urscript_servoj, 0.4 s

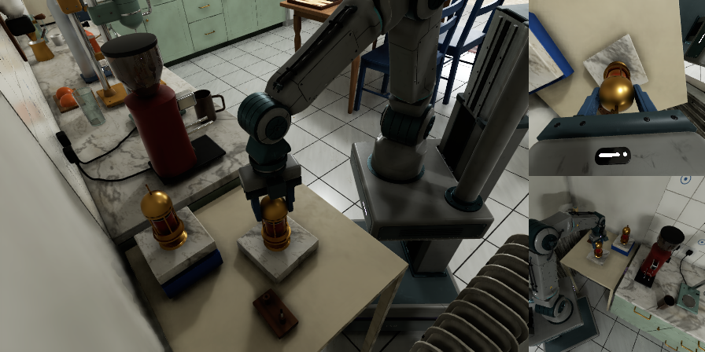R joints -53 16 -17 102 7 61 104, 420 302 941, 0 3 -100, -94 -34 -1, 59. Torso joints 390. Base. Camera 380 727 1441, 9 -73 -68, -100 -3 -9
servoj([-0.9247, 0.2827, -0.2884, 1.7866, 0.1169, 1.0705, 1.8125])
rq_move(118)
set_torso([0.390])
set_base([0.000, 0.000, 0.0000])

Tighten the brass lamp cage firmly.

servoj([-0.9460, 0.2852, -0.3192, 1.7843, 0.1319, 1.0762, 2.0116])
rq_move(131)
set_base([0.000, 0.000, -0.0006])
